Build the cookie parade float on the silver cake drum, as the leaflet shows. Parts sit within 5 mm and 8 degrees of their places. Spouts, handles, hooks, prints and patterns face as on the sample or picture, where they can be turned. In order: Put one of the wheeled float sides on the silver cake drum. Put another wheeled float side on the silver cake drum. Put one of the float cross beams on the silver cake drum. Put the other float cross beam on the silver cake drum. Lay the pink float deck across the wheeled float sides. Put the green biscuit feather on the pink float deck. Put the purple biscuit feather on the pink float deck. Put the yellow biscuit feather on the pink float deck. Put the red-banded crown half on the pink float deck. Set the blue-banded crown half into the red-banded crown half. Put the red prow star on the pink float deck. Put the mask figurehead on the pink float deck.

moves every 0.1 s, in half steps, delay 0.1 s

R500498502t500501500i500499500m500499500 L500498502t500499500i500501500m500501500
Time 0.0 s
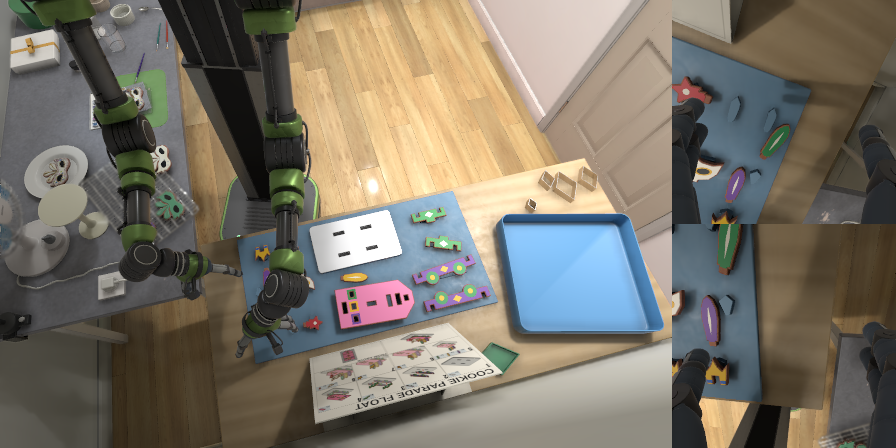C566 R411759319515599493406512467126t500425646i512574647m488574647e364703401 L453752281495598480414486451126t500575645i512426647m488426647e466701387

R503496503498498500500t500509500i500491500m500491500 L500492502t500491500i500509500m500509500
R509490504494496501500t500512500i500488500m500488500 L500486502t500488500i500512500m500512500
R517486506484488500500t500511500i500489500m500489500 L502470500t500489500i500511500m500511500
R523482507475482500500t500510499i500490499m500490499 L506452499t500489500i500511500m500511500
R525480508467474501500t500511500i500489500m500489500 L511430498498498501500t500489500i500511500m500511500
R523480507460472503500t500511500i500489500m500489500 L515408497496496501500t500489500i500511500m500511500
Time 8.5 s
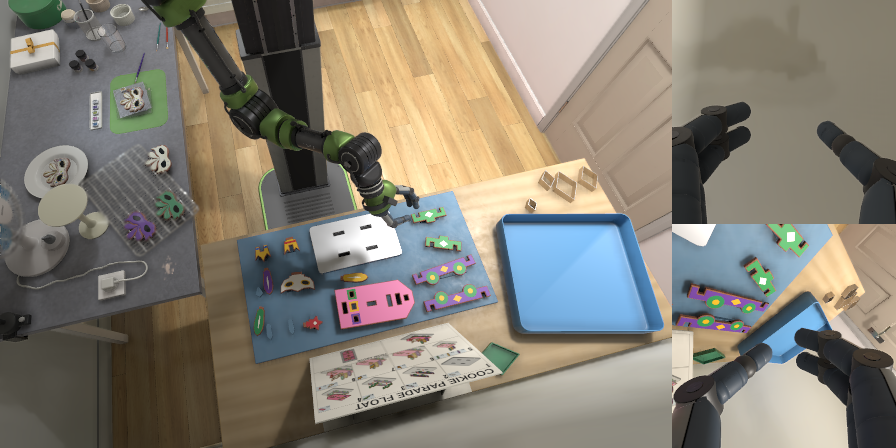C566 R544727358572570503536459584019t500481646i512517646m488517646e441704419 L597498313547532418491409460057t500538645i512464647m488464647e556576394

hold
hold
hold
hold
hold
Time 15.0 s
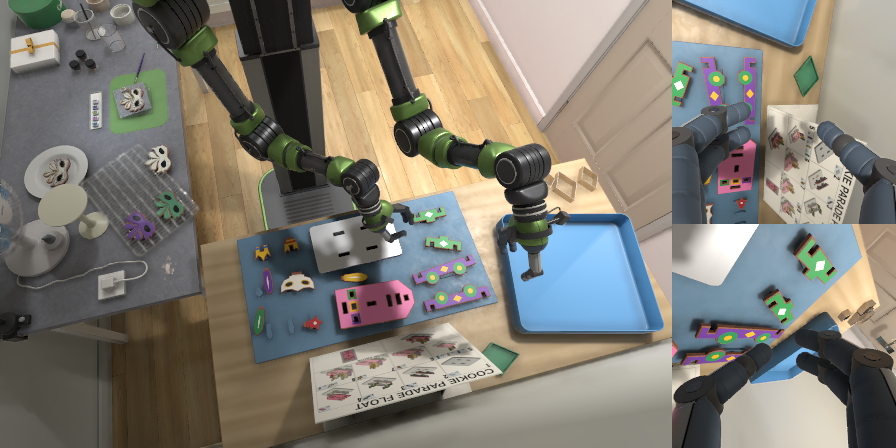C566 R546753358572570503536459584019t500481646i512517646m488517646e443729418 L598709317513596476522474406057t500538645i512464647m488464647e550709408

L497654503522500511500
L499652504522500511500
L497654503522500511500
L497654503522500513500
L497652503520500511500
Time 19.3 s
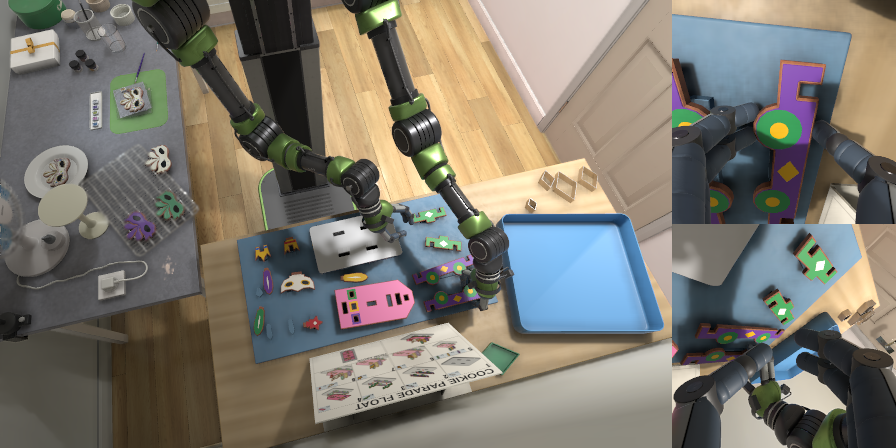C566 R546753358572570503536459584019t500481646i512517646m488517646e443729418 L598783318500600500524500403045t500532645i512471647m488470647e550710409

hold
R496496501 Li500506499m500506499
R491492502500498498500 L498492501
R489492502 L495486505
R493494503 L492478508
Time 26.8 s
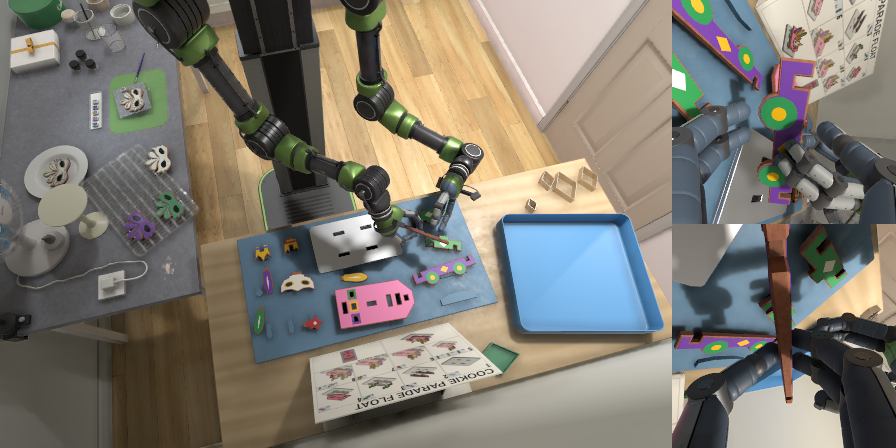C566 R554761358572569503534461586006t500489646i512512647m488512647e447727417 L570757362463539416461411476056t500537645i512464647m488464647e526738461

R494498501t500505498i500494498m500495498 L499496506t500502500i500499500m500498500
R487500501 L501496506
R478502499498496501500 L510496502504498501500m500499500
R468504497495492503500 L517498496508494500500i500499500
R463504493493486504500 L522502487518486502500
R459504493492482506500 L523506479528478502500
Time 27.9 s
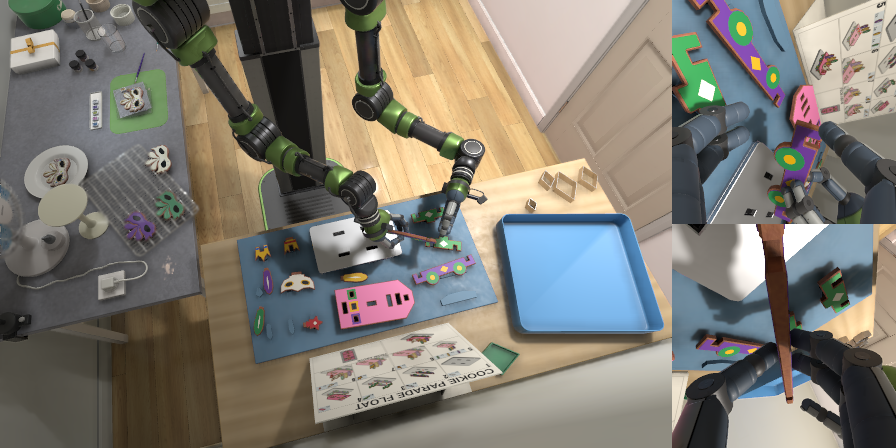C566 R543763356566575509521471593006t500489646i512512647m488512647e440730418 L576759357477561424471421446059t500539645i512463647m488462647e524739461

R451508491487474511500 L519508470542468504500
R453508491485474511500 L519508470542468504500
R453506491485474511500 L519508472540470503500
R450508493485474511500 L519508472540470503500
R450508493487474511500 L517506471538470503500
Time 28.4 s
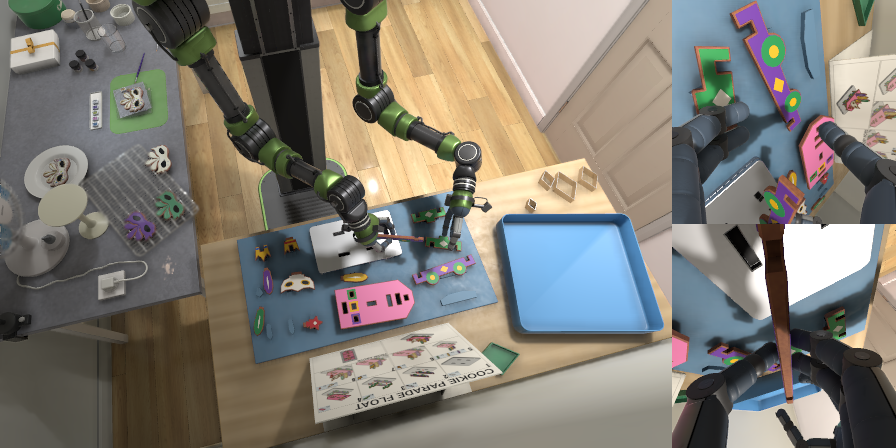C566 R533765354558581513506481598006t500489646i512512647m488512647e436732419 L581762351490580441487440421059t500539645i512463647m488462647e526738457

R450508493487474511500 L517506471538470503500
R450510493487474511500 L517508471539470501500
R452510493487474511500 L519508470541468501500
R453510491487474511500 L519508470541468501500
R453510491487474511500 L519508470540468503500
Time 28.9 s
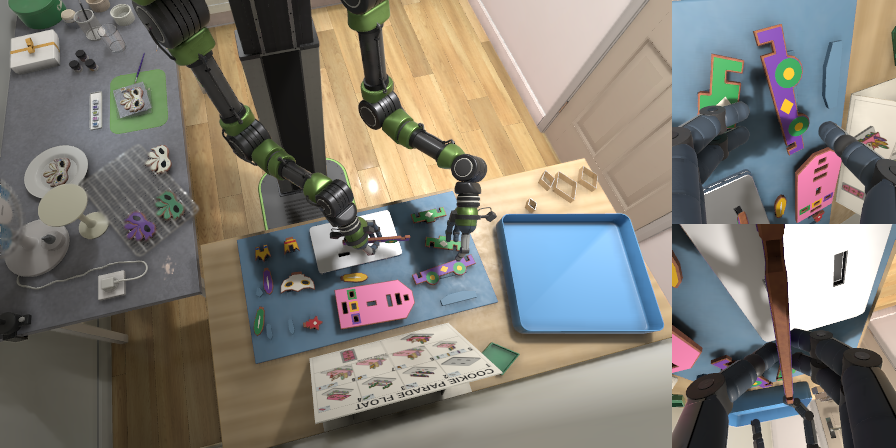C566 R524767353549586515490489599006t500489646i512512647m488512647e432733419 L585765346498593463505463407059t500539645i512463647m488462647e531736447

R452512493487474511500 L519510470542468504500
R454516494488478509500 L519512470542468504500
R458518494490482506500 L519516470540468503500
R466518494493488504500 L516522473534474502500
R476518497 L513526478527480500500
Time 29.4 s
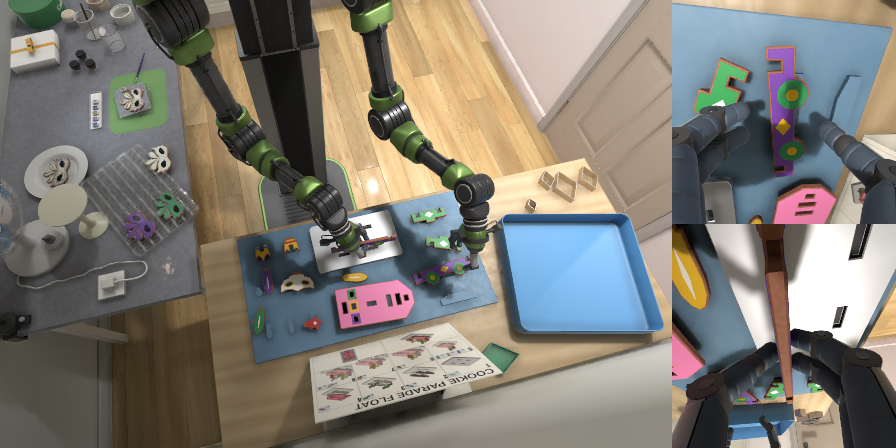C566 R516770351541590515475496597006t500489646i512512647m488512647e428735421 L589768340500599490526490404059t500539645i512463647m488462647e538730433

R486514499 L507524487518488500500
R491510502 L504518493
L500510498
hold
hold
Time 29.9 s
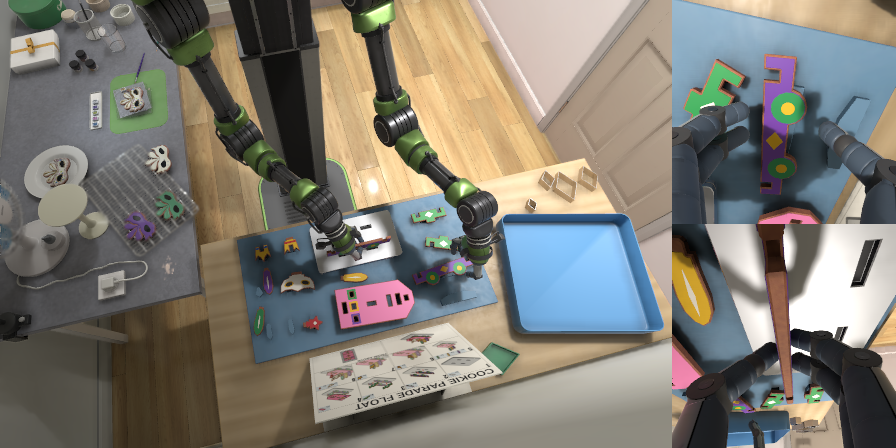C566 R513773351540591514473496596006t500489646i512512647m488512647e427735422 L591772338500600500533500406059t500539645i512463647m488462647e540727428

hold
R498502500 L498506501
R500504500 L498514501
R500510500 L498530501498500500500
R500512502 L498544501
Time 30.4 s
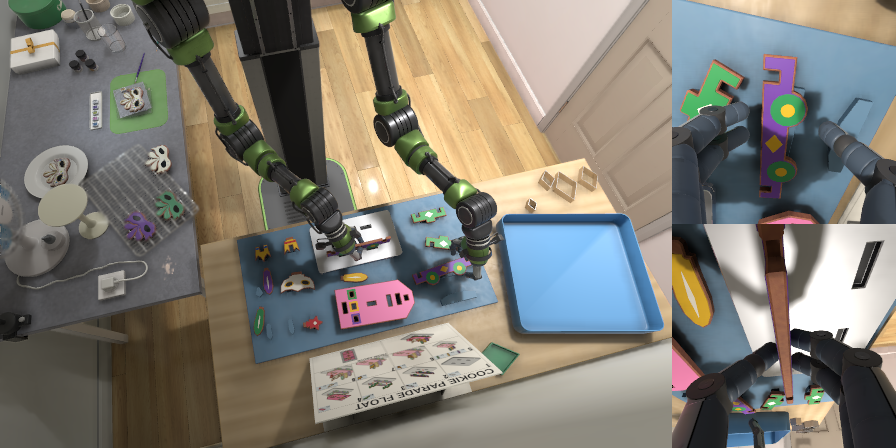C566 R514773351540591514473496596006t500489646i512512647m488512647e427735421 L591774338500600500533500406059t500539645i512463647m488462647e539727428

R498514501 L498550501
L498546501
R498506501 L498534501
L498522501
R498500501 L498512501
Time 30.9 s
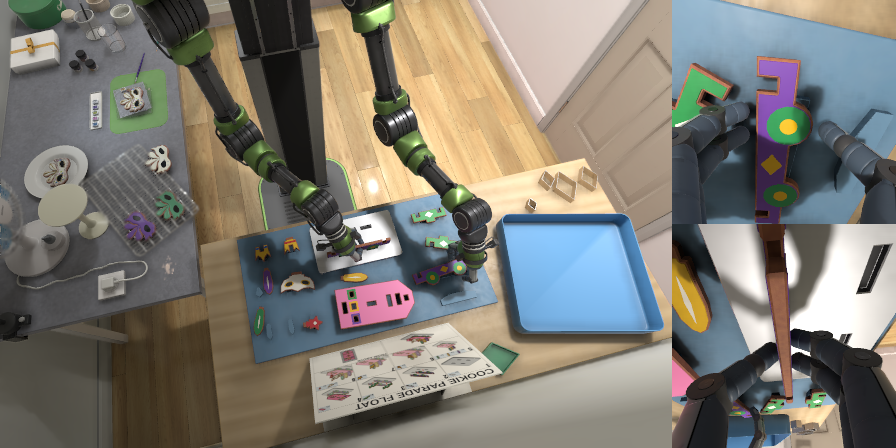C566 R514776351540591514473496596006t500489646i512512647m488512647e427735422 L591783338500600499533499406059t500539645i512463647m488462647e539728429

hold
hold
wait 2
R498500501
R498504501
R498506501
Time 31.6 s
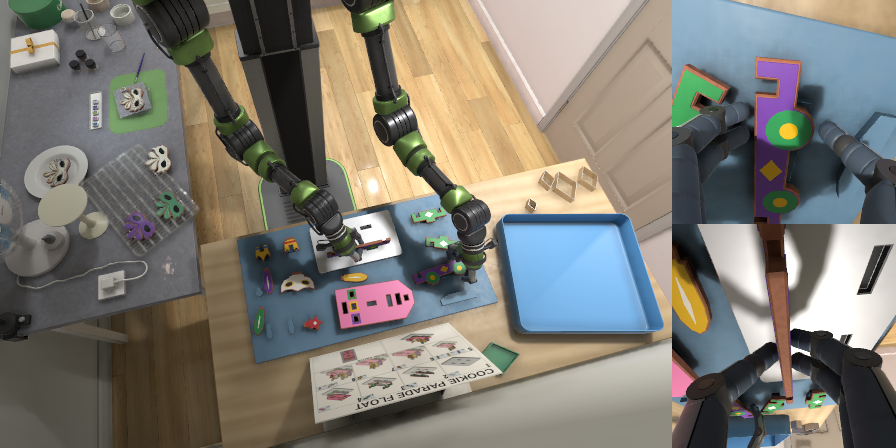C566 R514776351540591514473496596006t500489646i512512647m488512647e427735422 L591784338500600499533499406059t500539645i512463647m488462647e539728429

R498506501
hold
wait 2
Rt500504499i500496499m500496499 Lt500496500i500504500m500504500
Rt500501500i500499500m500499500 Lt500495500i500505500m500505500
Rt500499500i500501500m500501500 Li500505500m500505500
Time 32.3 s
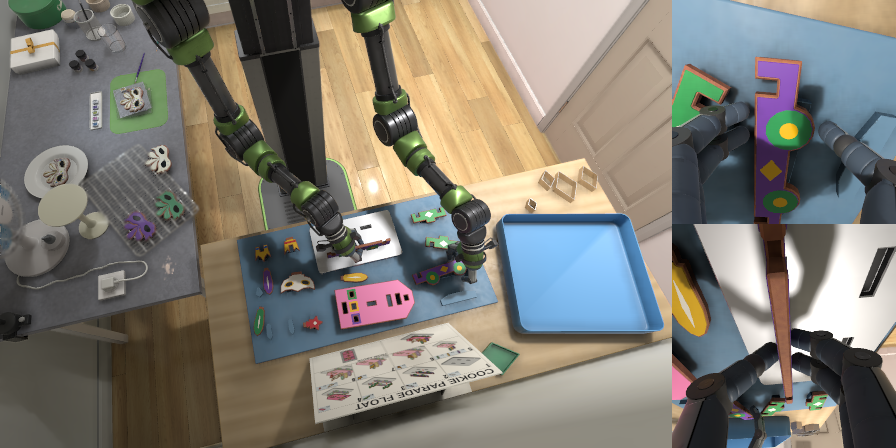C566 R514777351540591514473496596006t500488646i512512647m488512647e427735422 L591784338500600499533499406056t500537645i512464647m488464647e539728429

Rt500498500i500502500m500502500 Lt500495500i500505500m500505500
Rt500497500i500503500m500503500 Lt500495500i500505500m500505500
Rt500496500i500504500m500505500 Li500505500m500505500
Rt500494500i500505500 Lt500499500i500502500m500502500
Rt500495499i500503499 Lt500495499i500504499m500504499
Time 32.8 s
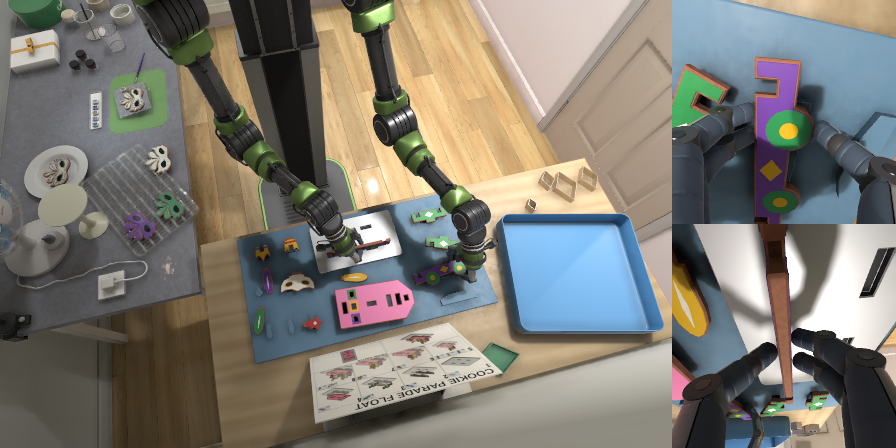C566 R514777351540591514473496596014t500484646i512516647m488516647e427735422 L591784338500600499533499406047t500533645i512469647m488469647e539728429

Rt500497499 Lt500492498i500506498m500506498
hold
Lt500491499i500506499m500506499
L498494501t500492499
R498496501 L498490501
R496496501 L500480502499500498500
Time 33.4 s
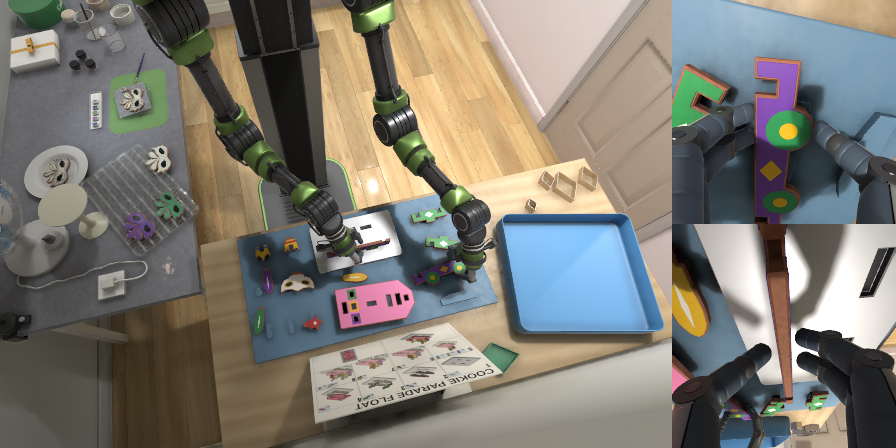C566 R514777351540591514473496596020t500480645i512518646m488518647e427735422 L591783338500600499533499406045t500532645i512469647m488469647e539728429

R496494501 L503468505495500495500
L517450508491504486500
L530438513491510477500
R498498501 L538434515495518468500
L540438515500524463500
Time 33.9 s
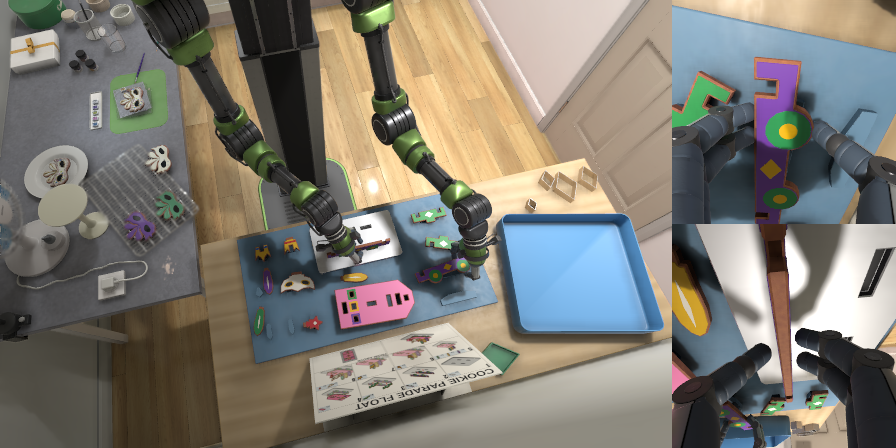C566 R513776351540591514473496596020t500480645i512518646m488518647e427735422 L594776339508600495530493405045t500532645i512469647m488469647e538729432

L538444513505530460500
L534450512507532459500
L532456512512534458500
L528456511512532458500
L528456511514532458500
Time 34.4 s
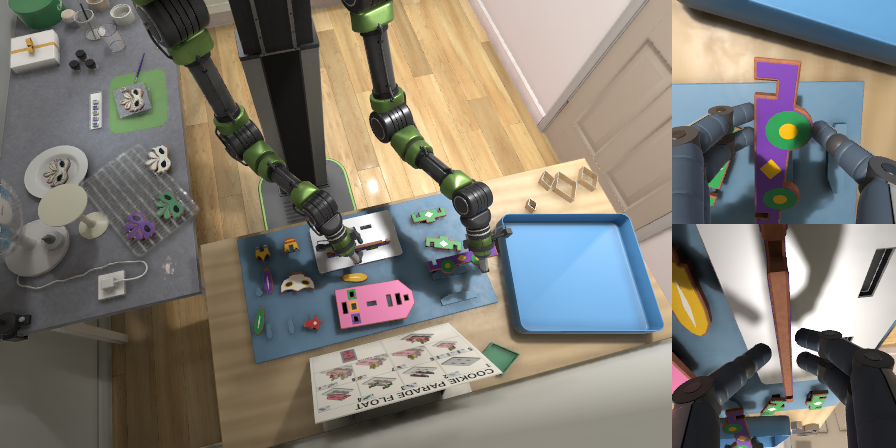C566 R513776351540591514473496596020t500480645i512518646m488518647e427735422 L602766341533594495508492401045t500532645i512469647m488469647e536730434

L528456513514532458500
L528456513516532458500
L528456513516532458500
L526454512518530459500
L524452512518530459500
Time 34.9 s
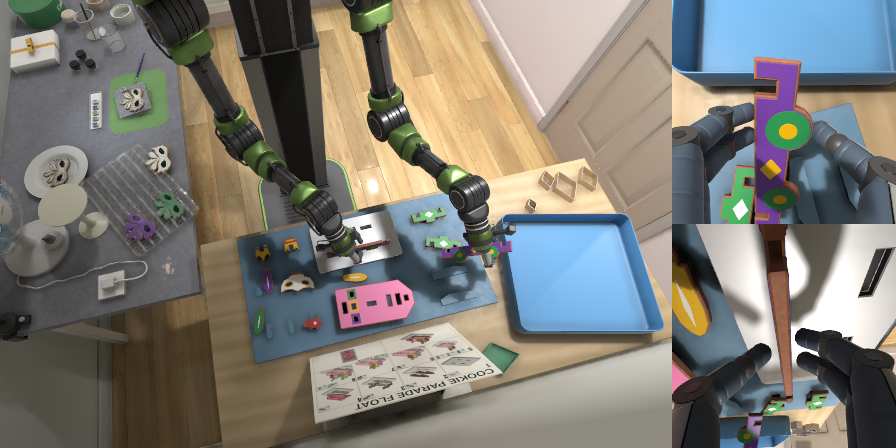C566 R513776351540591514473496596020t500480645i512518646m488518647e427735422 L609758343557582493486502401045t500532645i512469647m488469647e535732436

L522450511518530459500
L520450511518530459500
L514448511518530457500
L507448512518530457500
L498448510518530459500
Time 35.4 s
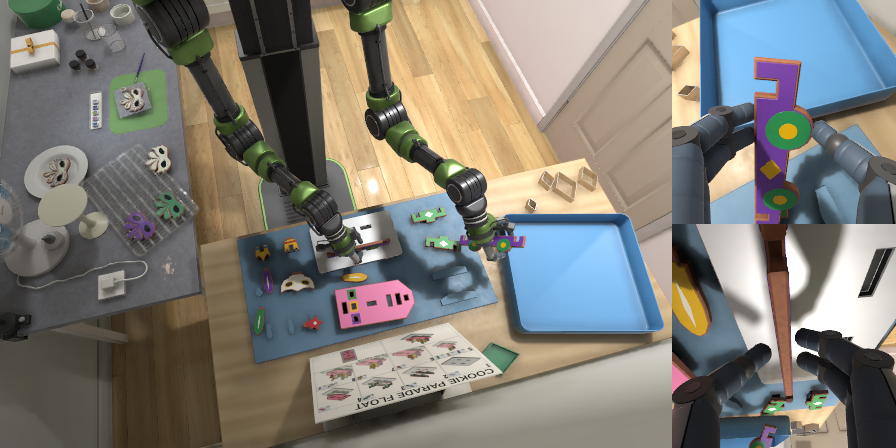C566 R513776351540591514473496596020t500480645i512518646m488518647e427735422 L614748345576565489469520407045t500532645i512469647m488469647e533733439

L488450507518532459500
L476456505517532461500
L467464503519534461500
L457472500521534464500
L451480499523534464500
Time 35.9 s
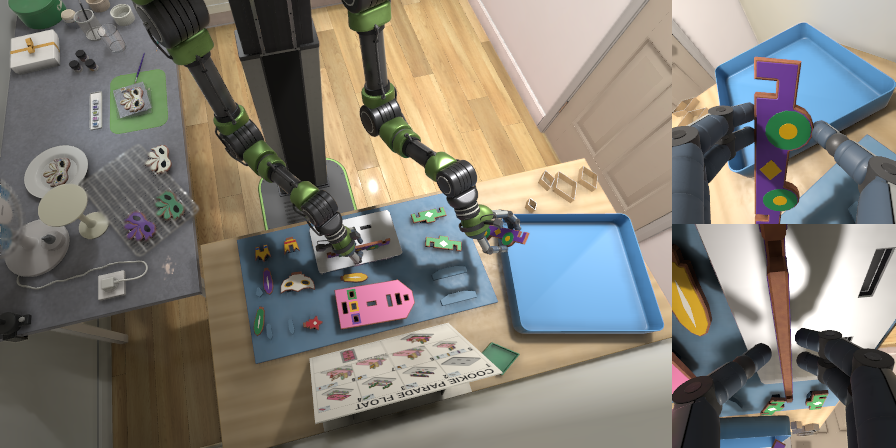C566 R513776351540591514473496596020t500480645i512518646m488518647e427735422 L611740345587545478458541419045t500532645i512469647m488469647e528735444

L448488496525534465500
L448492496524534467500
L446496496524536467500
L448498496524536467500
L446502496526536467500
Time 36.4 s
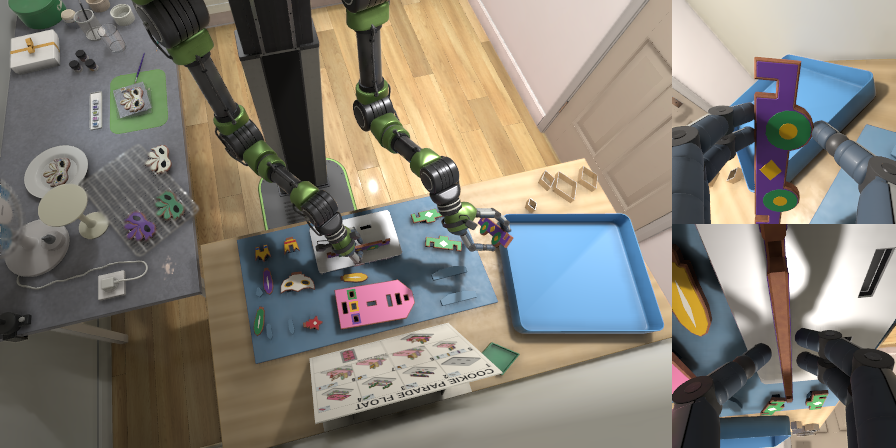C566 R513776351540591514473496596020t500480645i512518646m488518647e427735422 L601738344588529463453563438045t500532645i512469647m488469647e523737450

L448502494526536467500
L448506494526536467500
L448506494526536469500
L448508494526536469500
L448508494526534469500
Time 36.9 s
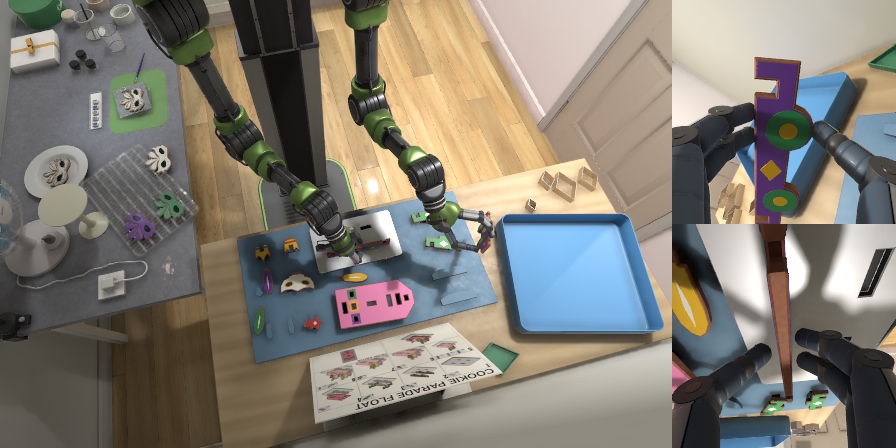C566 R513776351540591514473496596020t500480645i512518646m488518647e427735422 L591738342582518446457581461045t500532645i512469647m488469647e520738456

L448510494524536467500
L448510494524536467500
L450510495524536467500
L450510493524536467500
L450510493524536469500
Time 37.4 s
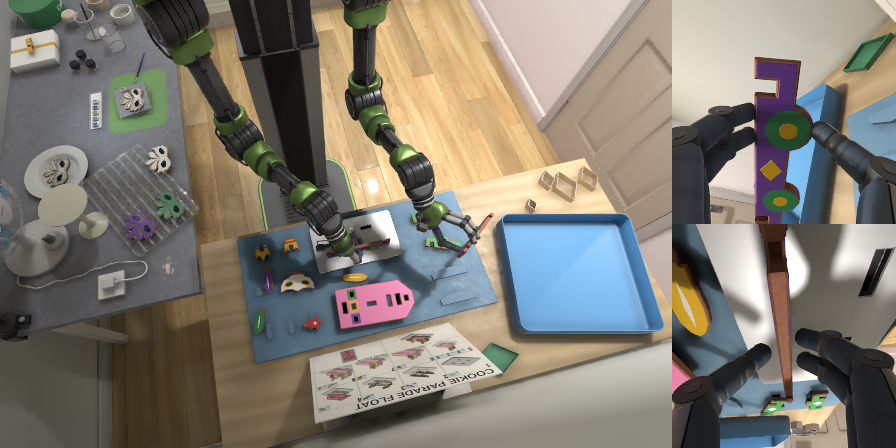C566 R513776351540591514473496596020t500480645i512518646m488518647e427735422 L582740341570512430470594485045t500532645i512469647m488469647e518739461

L448512492526536469500
R498498501 L448512494526536469500
R496494501 L448512492524538469500
R492482498 L450514493524538467500
R489466495499500498500 L450514493524538469500
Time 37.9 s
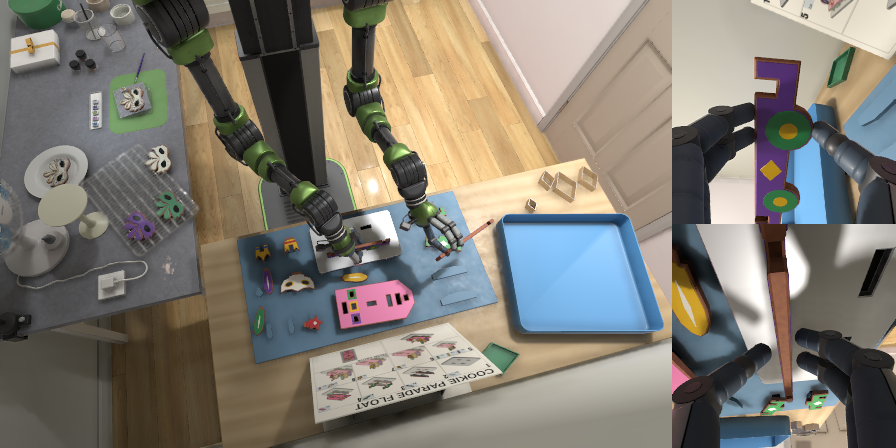C566 R513776351540591514473496596020t500480645i512518646m488518647e427735422 L572743338554511416489599506045t500532645i512469647m488469647e516739464

R494440482497506493500 L450514493524538469500
R503416468498512489500 L450512493522538468500
R526398449505518489500 L450512493522538468500
R546392435510522490500 L451514491522538468500
R565392425518524492500 L451514491522538468500
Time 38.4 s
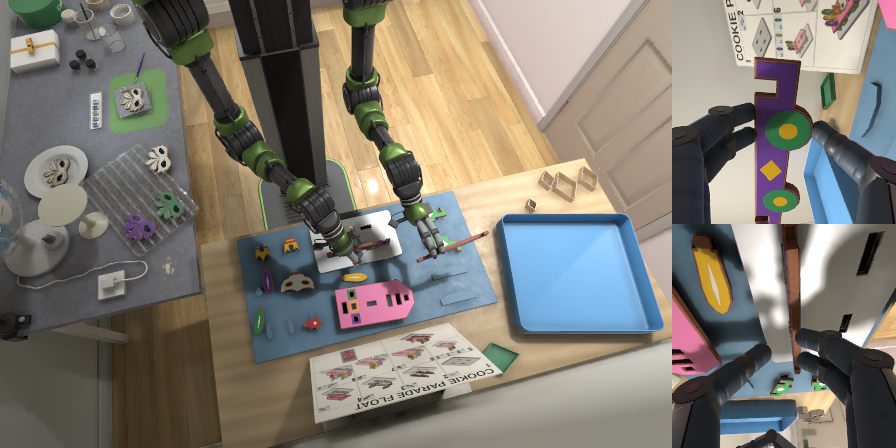C566 R514763345545589512479497598020t500480645i512518646m488518647e431733416 L562746337534515407514597521045t500532645i512469647m488469647e516739465

R576394421524524495500 L453516491522538468500
R580396420527524498500 L451514491522538468500
R582400422530524503500 L449514490522538468500
R576408429531522507500 L445516489521540470500
R570422438532520513500 L443518489519538472500
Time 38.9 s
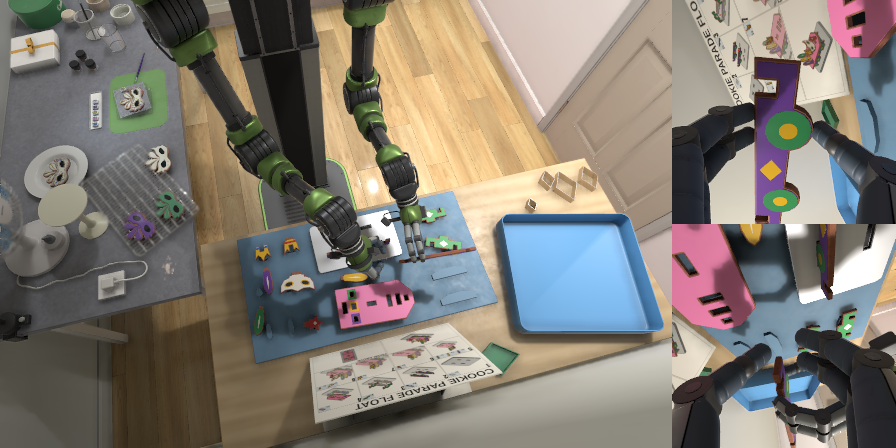C566 R529743330549585519495481598020t500480645i512518646m488518647e448717396 L552749334513524404540587527045t500532645i512469647m488469647e516739465

R558446454527514515500 L439520488518536475500
R546468472523508516500 L437520488515532481500
R529488488516502512500 L445516491511524488500
R516498500 L456512494506516493500
R505502503 L472506498
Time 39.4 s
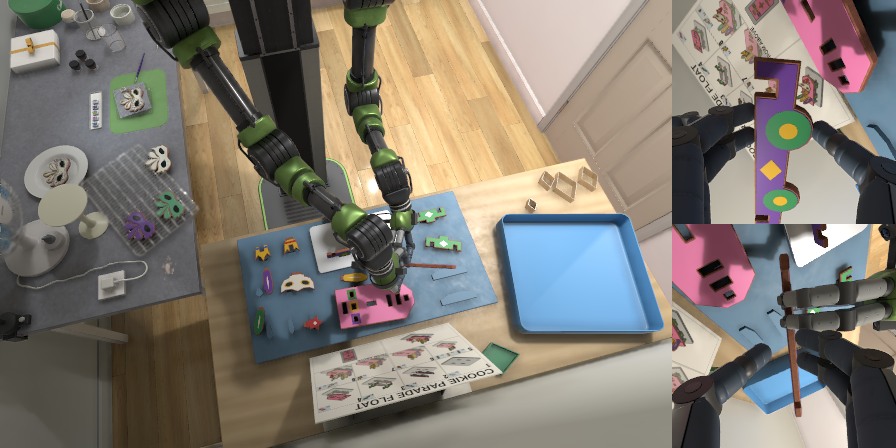C566 R540735322543585530504465593020t500480645i512518646m488518647e460699385 L541754332497533406558578525045t500532645i512469647m488469647e516739463

R501502504501500502500
L492500500
hold
hold
hold
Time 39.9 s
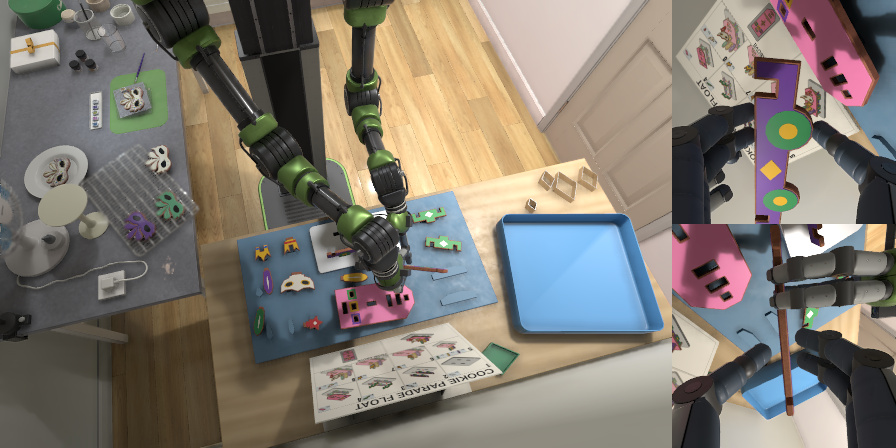C566 R540736322541585531505464593020t500480645i512518646m488518647e461698384 L538754331495534406559577524045t500532645i512469647m488469647e516739463

R499504504
R504512507500502502500
R510526510
R515534514501502502500
R517540514
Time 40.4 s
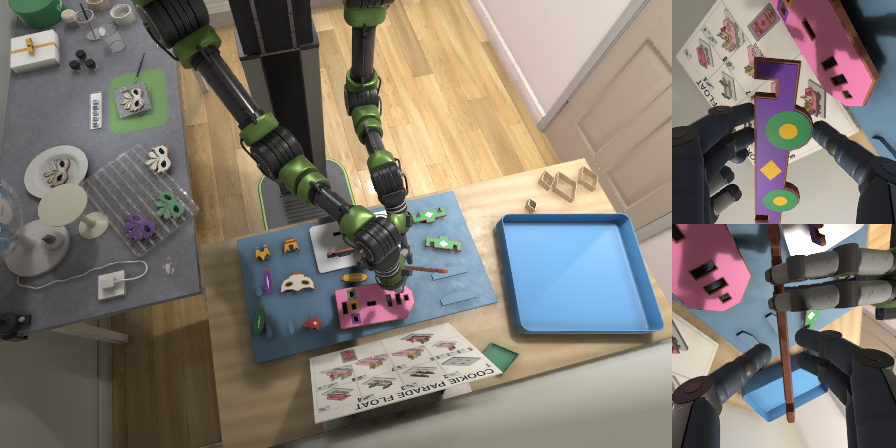C566 R542739323541586531506463593020t500480645i512518646m488518647e461698385 L538754331495534406559577524045t500532645i512469647m488469647e516739463

R517538516
R513530513
R509522512
hold
hold
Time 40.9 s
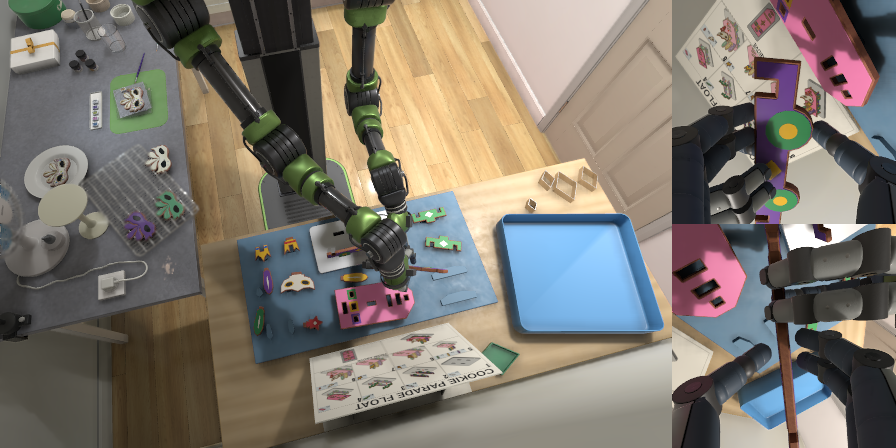C566 R545745325541586532506463593020t500480645i512518646m488518647e463698386 L538754331495534406559577524045t500532645i512469647m488469647e516739463

hold
hold
Rt500504500i500497500m500495499
Rt500505500i500496500m500494499
Rt500505500i500496500m500494500
Rt500505500i500496500m500495500
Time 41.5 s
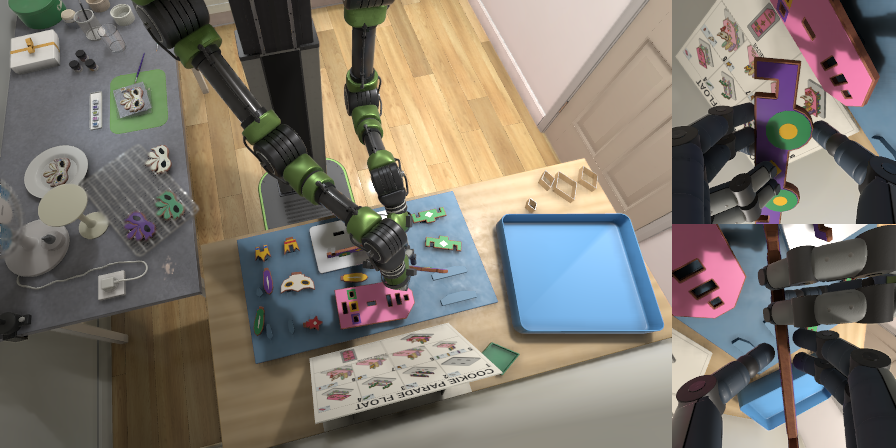C566 R545746326541586532506463593012t500485645i512515646m488513646e463698386 L538754331495534406559577524045t500532645i512469647m488469647e516739463

Rt500505500i500496500m500495500
Rt500505500i500496500m500495500
Rt500499500i500496501m500500499
Rt500502499i500499500m500497499
Rt500506498i500497499m500495498
Rt500507497i500498498
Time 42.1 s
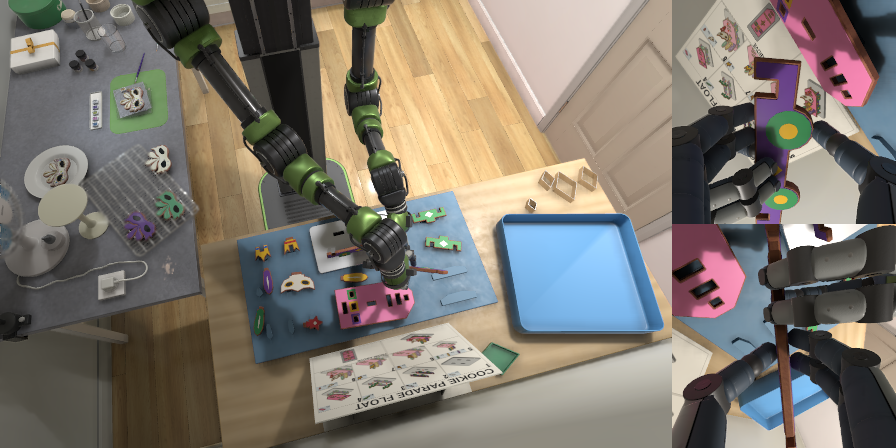C566 R545746326541586532506463593008t500487646i512511647m488511647e463698386 L538755331495534406559577524045t500532645i512469647m488469647e516739463

Ri500497498m500495498
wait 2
L497498503t500494499i500505499m500505499
Lt500498500i500502500m500502500
L497498505t500501500i500499500m500499500
L499496506t500502500i500498500m500498500
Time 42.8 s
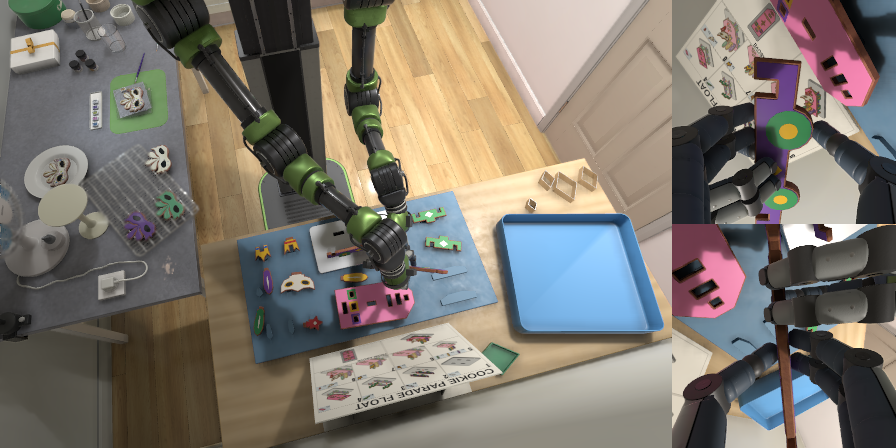C566 R545746326541586532506463593006t500488645i512511646m488511647e463698386 L538754331495534406559577524046t500532646i512469647m488469647e516739463

L498496510t500503500i500496500m500496500
L499494514t500504500i500496500m500496500
L498488528t500505500i500495500m500495500
L499484539
L499482541t500502500
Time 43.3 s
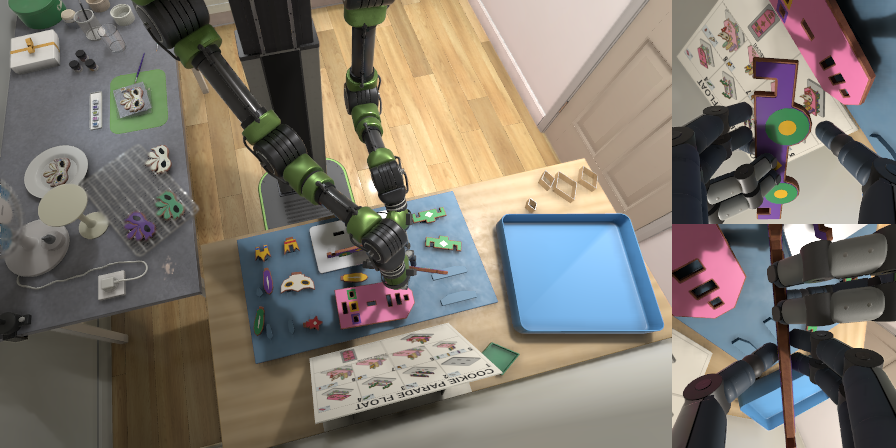C566 R545746326541586532506463593006t500488645i512512646m488511647e463698386 L538754334495534406559577524057t500538646i512464647m488464647e515739466

L500484535
L499490522
hold
hold
hold
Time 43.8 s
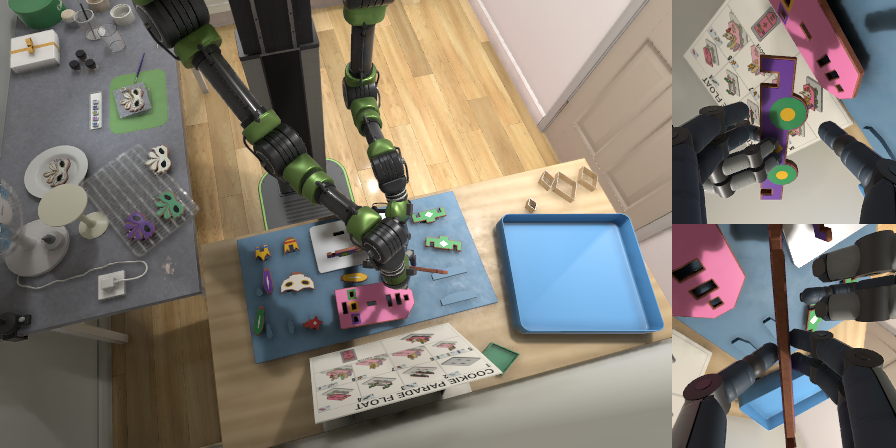C566 R545746326541586532506463593006t500488645i512512646m488511647e463698386 L539752339495534406559577524059t500539645i512462647m488463647e515739470

hold
hold
L499496506t500508500i500492500m500492500
L500496510t500517500i500483500m500483500
L508498518502502499500t500524500i500476500m500476500
L519502525505506495500t500523500i500476500m500477500
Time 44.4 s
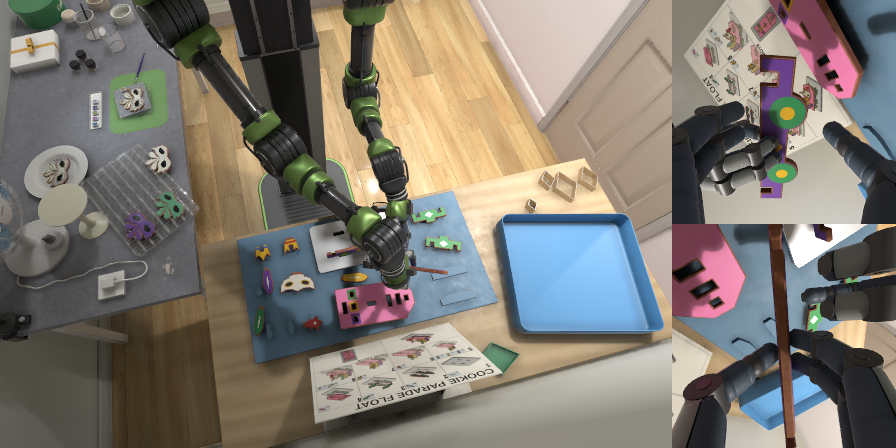C566 R545746326541586532506463593006t500488645i512512646m488511647e463698386 L539751340495534406559577524081t500550646i512452647m488452647e515739471

L533506528513512489500t500516499m500484499
L542512530519520482500
L549514530524524475500
L551516528529528472500t500501500
R492494506 L551516526531530470500
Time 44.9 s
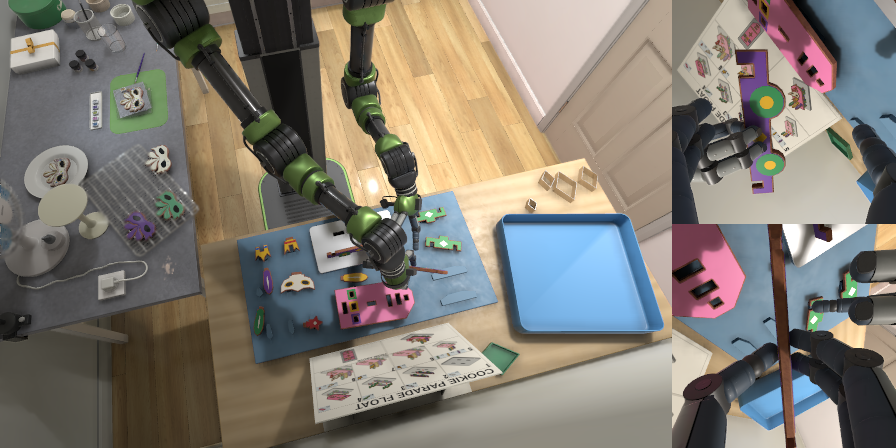C566 R545746326541586532506463593006t500488645i512512646m488511647e463698386 L546754345489544411569568525121t500570645i512432647m488432647e514739470

R486492515498500501500 L551516526531530470500
R472486533495496505500 L551518526531530470500
R457482552493492511500 L551518526531530470500
R440484572488486518500 L552518524531532470500
R428490588484480527500 L552518524532532468500
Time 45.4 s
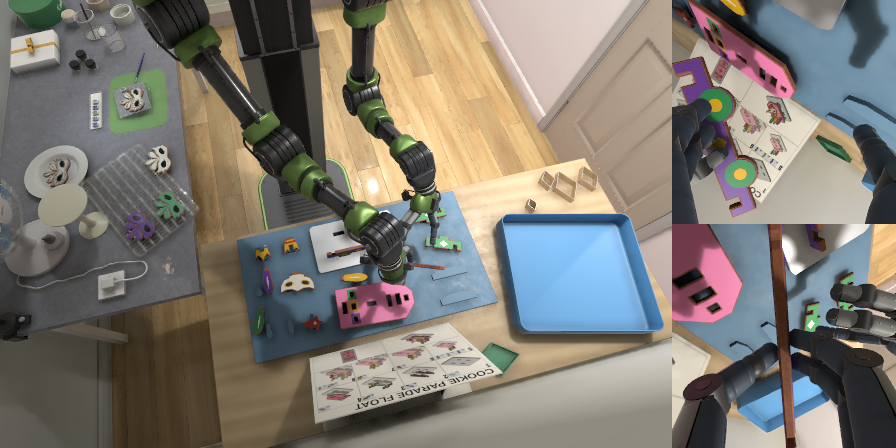C566 R541744330537588530505466594006t500488645i512512646m488511647e460705391 L556758350483564425585548521121t500570645i512431647m488432647e517739463

R422502599481474530500 L552518524532532468500
R418512604478472534500t500505499i500495498 L552518524532532468500
R418526606477470536500 L550518524532530468500
R418538604477470538500 L550520524531530470500
R422554599477470538500 L550520524532530468500
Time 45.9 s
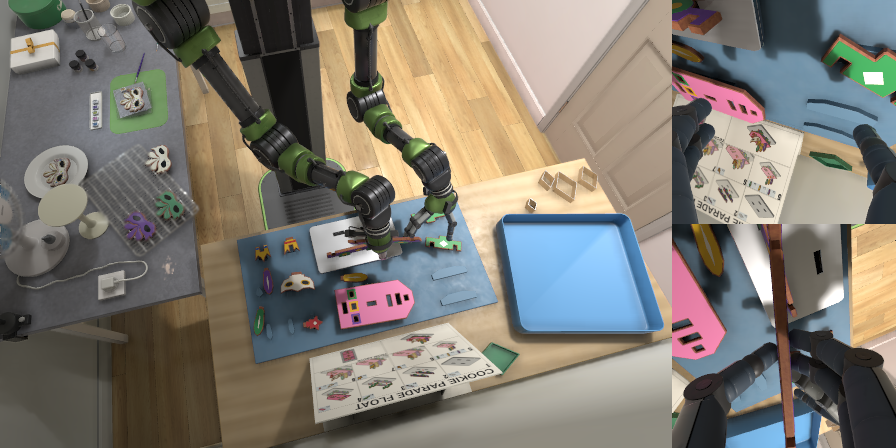C566 R526746349514597521495479598006t500488646i512511646m488511647e453720407 L567762355484582445596526509121t500570645i512431647m488432647e521738457

R425568594477470538500 L550522522532532468500
R433584585477470536500 L550524522532532468500
R444596573478472534500 L548526521531530470500
R456598556481478528500 L545532519526526475500
R468592540487484522500 L538536513519518482500
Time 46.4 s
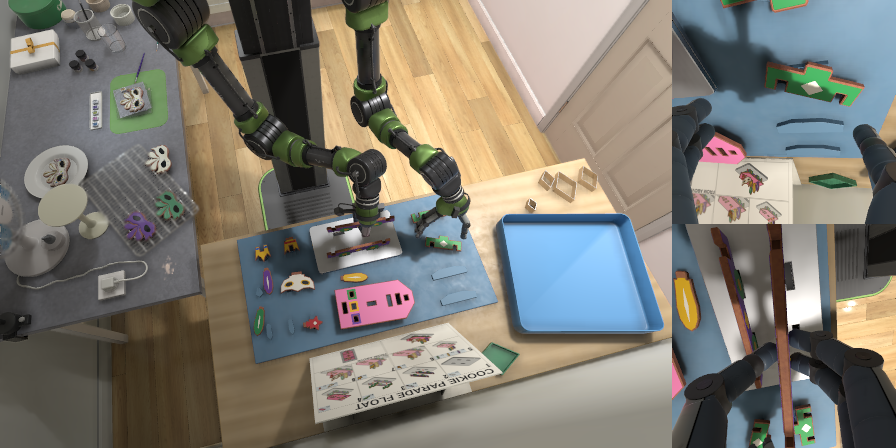C566 R513761365488599506479491597006t500488646i512511646m488511647e444730421 L577768359492594466599505492121t500570645i512431647m488432647e524738452

R480570524493490513500 L525532508511512488500
R489546514 L514524503
R494524507 L504512501
hold
hold
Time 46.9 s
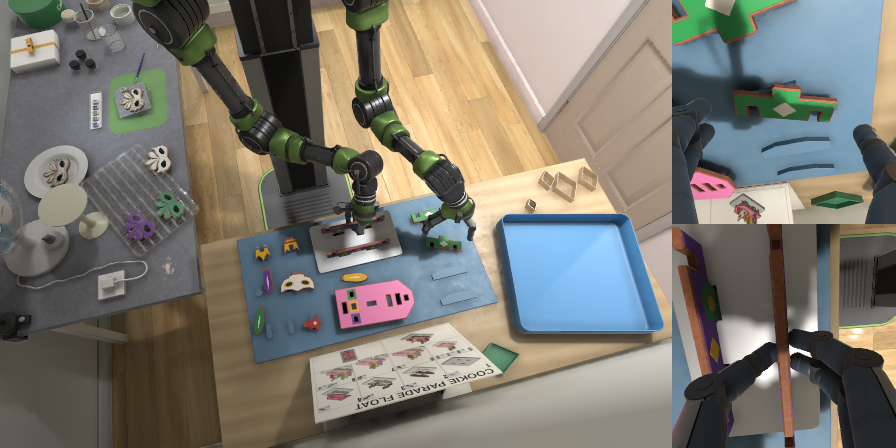C566 R510772369480598501474494596006t500488646i512511646m488511647e441732425 L582773360496596473599500485121t500570645i512431647m488432647e524738452

hold
hold
R498500500 L496506499
R498500500498500500500 L497514497
R498504500 L496530493
R498506501 L494542488
